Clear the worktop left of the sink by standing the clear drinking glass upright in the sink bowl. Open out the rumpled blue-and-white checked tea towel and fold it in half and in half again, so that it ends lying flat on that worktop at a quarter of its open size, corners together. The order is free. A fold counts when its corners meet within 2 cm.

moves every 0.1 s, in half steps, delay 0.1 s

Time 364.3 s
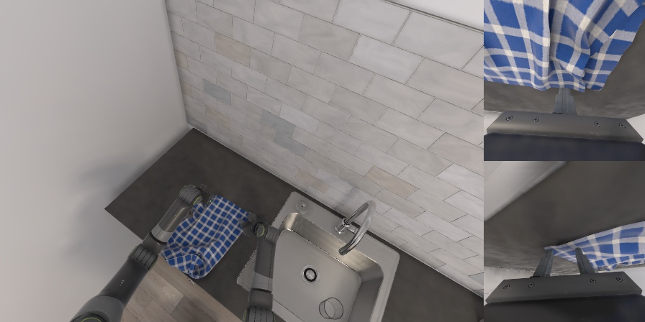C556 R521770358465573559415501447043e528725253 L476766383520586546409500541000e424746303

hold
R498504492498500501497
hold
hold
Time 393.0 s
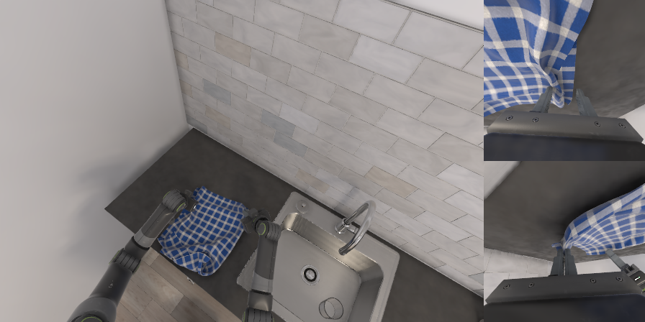C556 R520757359464570562414501450002e528727252 L460766376516588545413492548047e408749300

L519478515498502492500
L524482517498502492500
L527482518500504491500
L524484517500504491500
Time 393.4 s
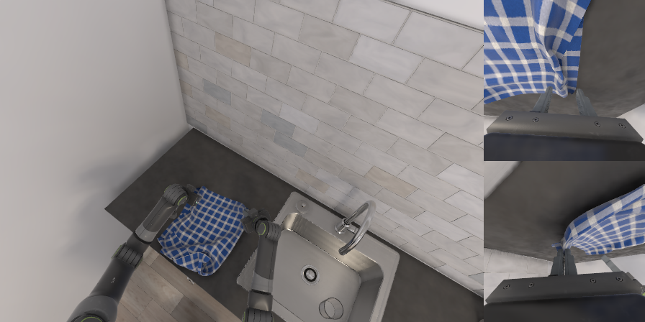C556 R520757359464570562414501450002e528727252 L464762380522587543413497550047e410745304

L513490509
hold
hold
hold
L505500502500496500496
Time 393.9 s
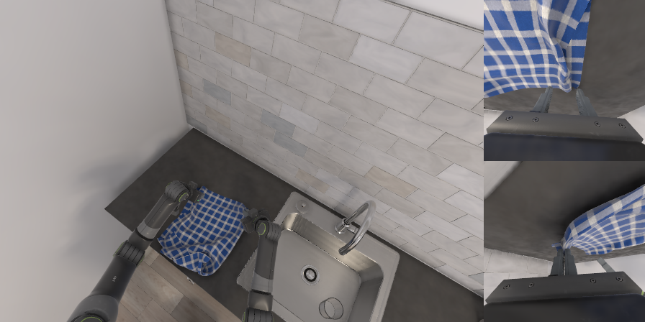C556 R520757359464570562414501450002e528727252 L467760382526587543414500551047e412743306

L512504505498492501492
L513506505496492502500
L513508505496492502488
L512506505498492501500
